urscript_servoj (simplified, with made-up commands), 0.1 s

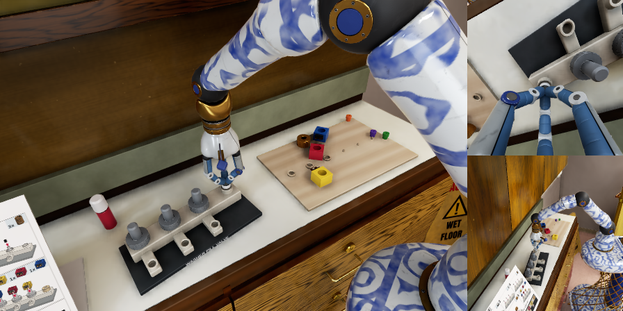R joints -11 37 -17 90 13 54 -25, 571 -12 83, 1 0 -100, 97 24 1, 1, tips 0 -9 146, 8 4 146, -7 4 146. Torso joints 586. Base. Camera 198 358 562, 53 -58 -62, -78 -61 -9
servoj([-0.1871, 0.6493, -0.2992, 1.5786, 0.2231, 0.9402, -0.4292])
rq_move(253)
set_thumb([0.000, -0.009, 0.146])
set_index([0.008, 0.004, 0.146])
set_middle([-0.007, 0.004, 0.146])
set_torso([0.586])
set_base([0.000, 0.000, 0.0000])

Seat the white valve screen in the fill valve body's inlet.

servoj([-0.1851, 0.6584, -0.2961, 1.5821, 0.2258, 0.9277, -0.4311])
rq_move(251)
set_thumb([0.000, -0.010, 0.147])
set_index([0.009, 0.005, 0.146])
set_middle([-0.009, 0.005, 0.146])
